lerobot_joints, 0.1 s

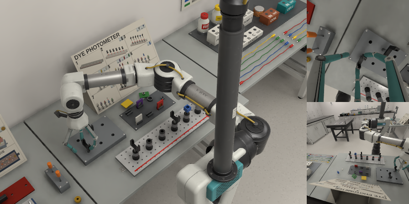R joints 98 0 -90 62 -88 91 -29, 576 159 83, -1 0 -100, 2 -100 0, 56, tips 0 -39 199, 28 15 201, -29 15 200. Torso joints 267. Base. Camera -328 556 1406, 51 -43 -75, -65 -76 0
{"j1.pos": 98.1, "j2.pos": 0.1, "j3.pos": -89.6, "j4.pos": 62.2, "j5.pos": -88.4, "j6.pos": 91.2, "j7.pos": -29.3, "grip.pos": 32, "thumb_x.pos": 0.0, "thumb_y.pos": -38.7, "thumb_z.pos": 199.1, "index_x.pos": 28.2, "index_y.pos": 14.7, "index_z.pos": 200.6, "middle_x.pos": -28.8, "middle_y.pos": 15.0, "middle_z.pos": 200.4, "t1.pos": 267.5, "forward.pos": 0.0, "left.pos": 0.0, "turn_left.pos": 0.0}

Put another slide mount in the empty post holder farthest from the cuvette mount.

{"j1.pos": 99.0, "j2.pos": 0.1, "j3.pos": -89.2, "j4.pos": 62.0, "j5.pos": -87.8, "j6.pos": 92.0, "j7.pos": -29.4, "grip.pos": 24, "thumb_x.pos": 0.0, "thumb_y.pos": -38.3, "thumb_z.pos": 199.3, "index_x.pos": 21.4, "index_y.pos": 14.3, "index_z.pos": 199.6, "middle_x.pos": -22.3, "middle_y.pos": 13.6, "middle_z.pos": 199.4, "t1.pos": 267.4, "forward.pos": 0.0, "left.pos": 0.1, "turn_left.pos": 0.0}
